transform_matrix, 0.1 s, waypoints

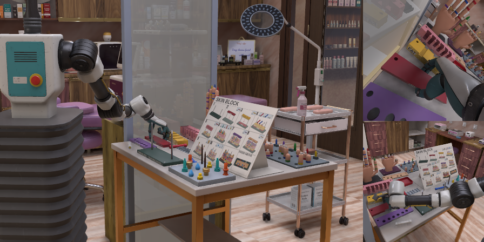R 607 -414 15, 1 -1 -100, 50 -86 1, 51, tips 15 15 124, 23 81 125, 6 81 125, -10 41 57, -21 40 52. Base. Camera -1850 -622 588, 98 4 -19, 4 -100 0
matrix: 0.865 0.502 0.010 0.607 0.502 -0.865 -0.010 -0.414 0.004 0.014 -1.000 0.015; gripper: 0.051; thumb: 0.015 0.015 0.124; index: 0.023 0.081 0.125; middle: 0.006 0.081 0.125; ring: -0.010 0.041 0.057; little: -0.021 0.040 0.052
base: 0.000 0.000 0.000

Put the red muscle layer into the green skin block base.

matrix: 0.869 0.496 0.005 0.592 0.496 -0.868 -0.017 -0.410 -0.004 0.017 -1.000 0.053; gripper: 0.037; thumb: 0.016 0.036 0.120; index: 0.023 0.069 0.123; middle: 0.006 0.070 0.123; ring: -0.011 0.043 0.056; little: -0.021 0.041 0.051
base: 0.000 0.000 0.001
